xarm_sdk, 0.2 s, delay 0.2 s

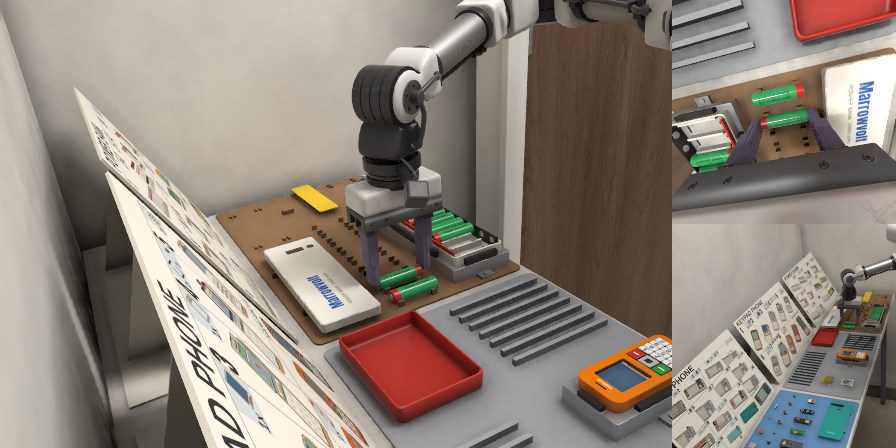R 615 -99 27, 0 1 -100, 91 42 0, 64. Base. Camera 670 556 405, 3 -90 -43, -99 2 -10
arm.set_servo_cartesian([614.6, -98.5, 26.9, 179.9, -0.4, 115.1])
arm.set_gripper_position(494)
base.move(0.0, 0.0, 0.0)

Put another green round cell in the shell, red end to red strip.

arm.set_servo_cartesian([611.3, -100.5, 68.6, 179.8, -0.4, 121.8])
arm.set_gripper_position(420)
base.move(0.0, 0.1, 0.0)
